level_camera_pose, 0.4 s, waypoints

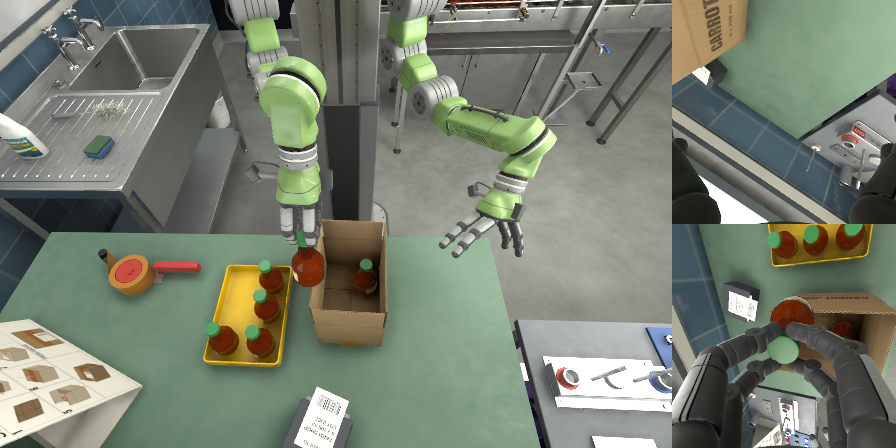R -82 518 341, -4 95 -32, 10 32 94, 3, tips 19 -10 145, 18 10 145, -18 9 145, -18 -10 145. L 287 667 378, -27 79 -56, 85 46 24, 126, tips 19 100 127, 18 -102 129, -18 -100 130, -18 102 129. Base. Camera 897, -4 82 58, 100 5 0
R479630335496595468510532594003t500500500i500500500m500500500r500500500 L572667344473579444585546524126t500500500i500500500m500500500r500500500 B500500500

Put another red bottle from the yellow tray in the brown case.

R507631335497595468508532594000t499510495i501483492m501483492r501518491 Lt500501499m500498499
